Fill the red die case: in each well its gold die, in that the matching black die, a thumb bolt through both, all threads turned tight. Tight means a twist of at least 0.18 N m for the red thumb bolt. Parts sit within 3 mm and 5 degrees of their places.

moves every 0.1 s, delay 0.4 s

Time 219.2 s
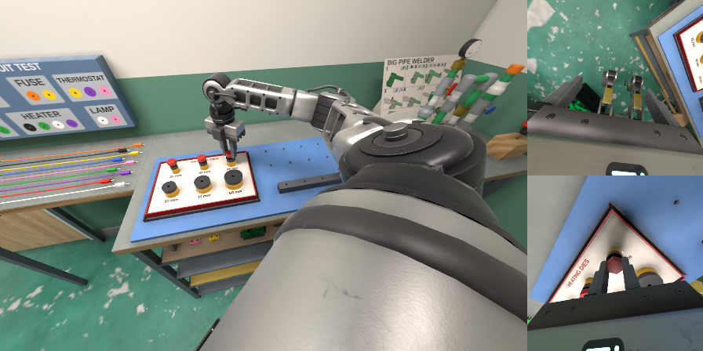C546 R475599371500600500579500439024e543551350 L418544254500600500560500580110e397506187 E447546

R500500499500553500500
R500500499500553500500
R500500499500553500500
R500500499500553500500
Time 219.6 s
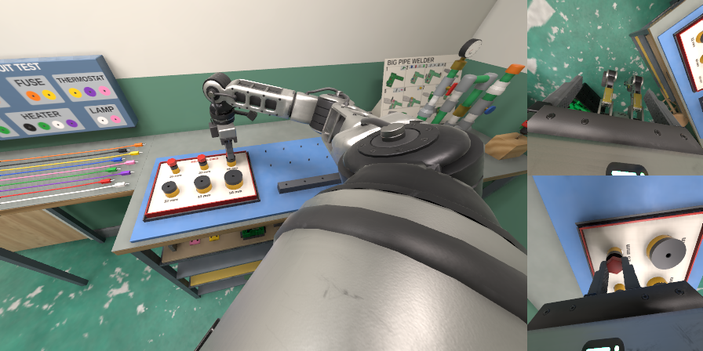C546 R474599371500600500521500402024e543552350 L418544254500600500560500580110e397506187 E447546

R500500499500553500500
R500500499500553500500
R500500499500553500500
R500500499500554500500
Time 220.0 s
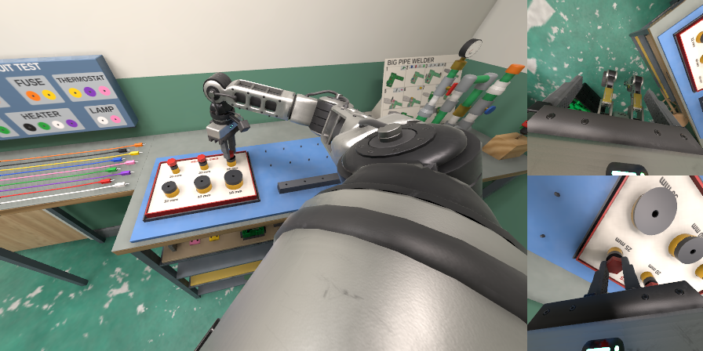C546 R475599371500600500444500417024e543553349 L418544254500600500560500580110e397506187 E447546

R500500499500554500500
R500500499500553500500
R500500499500553500500
R500500499500553500500
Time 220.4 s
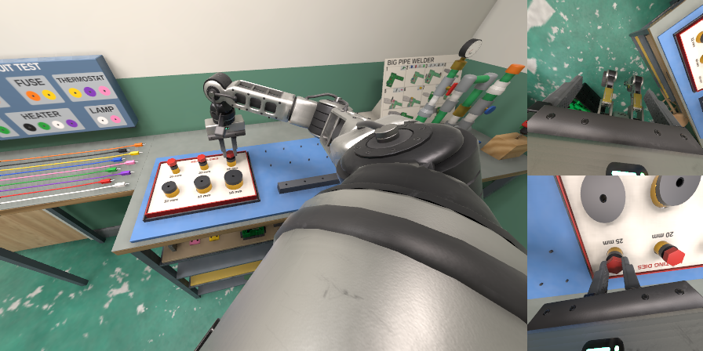C546 R475599371500600500402500483024e543555349 L418544254500600500560500580110e397506187 E447546

R500500499500553500500
R500500499500549500500
R500500499500531500500
hold
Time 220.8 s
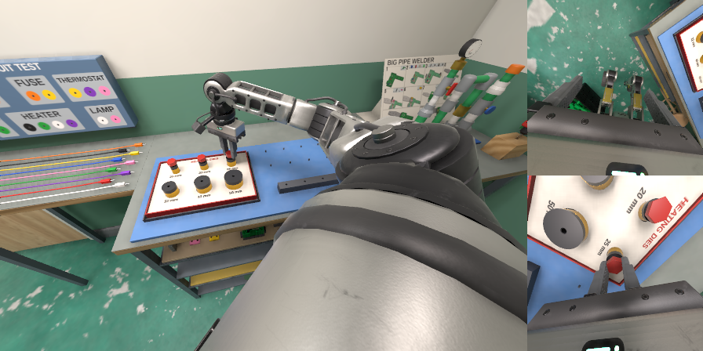C546 R475599371500600500426500567024e542557348 L418544254500600500560500580110e397506187 E447546

hold
hold
R500500499500500500511
hold
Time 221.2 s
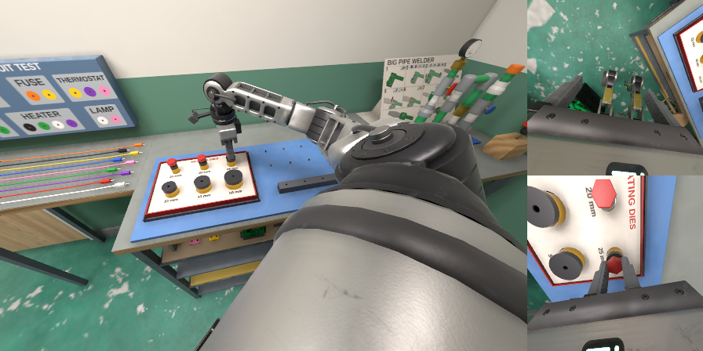C546 R475599371500600500474500597024e542558347 L418544254500600500560500580110e397506187 E447546

hold
hold
R500500501500487500500
R500500500500466500500
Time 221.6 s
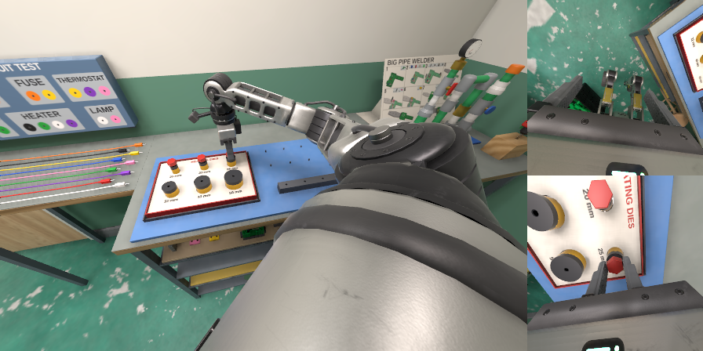C546 R475599371500600500475500597035e542558347 L418544254500600500560500580110e397506187 E447546

R500500500500452500500
R500499500500447500500
R500499501500447500500
R500500500500447500500
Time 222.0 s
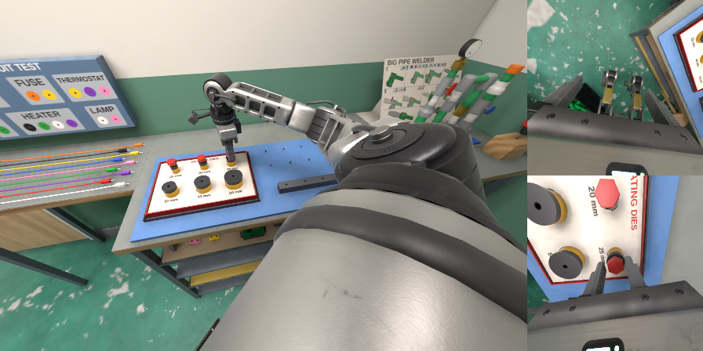C546 R475599371500600500461500592035e542558348 L418544254500600500560500580110e397506187 E447546

R499500500500447500500
R500500500500447500500
R500500500500447500500
R500500500500447500500
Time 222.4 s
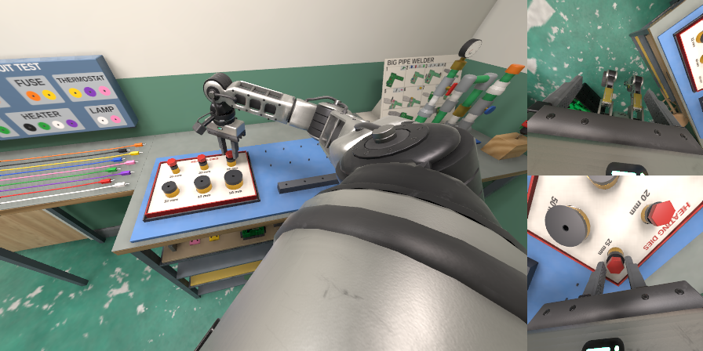C546 R475599371500600500407500537035e542556348 L418544254500600500560500580110e397506187 E447546

R500500500500447500500
R500500500500447500500
R500500500500446500500
R500500500500446500500
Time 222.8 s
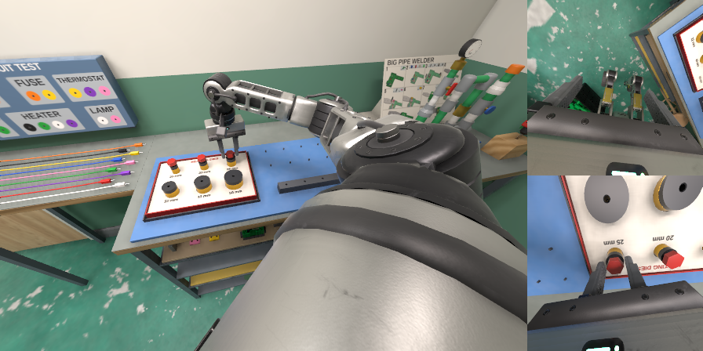C546 R474599371500600500413500450035e542554349 L418544254500600500560500580110e397506187 E447546

R500500500500447500500
R500500500500447500500
R500500500500447500500
R500500500500447500500
